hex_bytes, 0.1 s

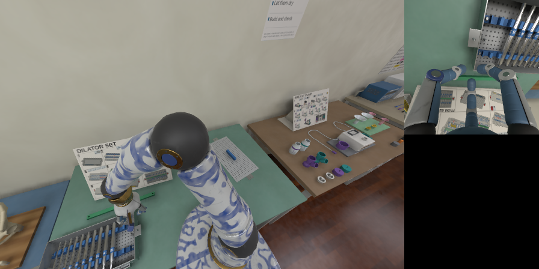R -297 647 184, -13 99 -1, -99 -13 2, 25, tips 0 -20 147, 18 10 146, -18 10 146. Base. Camera 768, 0 70 72, 100 0 0

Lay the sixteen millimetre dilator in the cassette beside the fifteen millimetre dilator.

6EF7277ED8117F9901D32800800800800800800800800800800800800
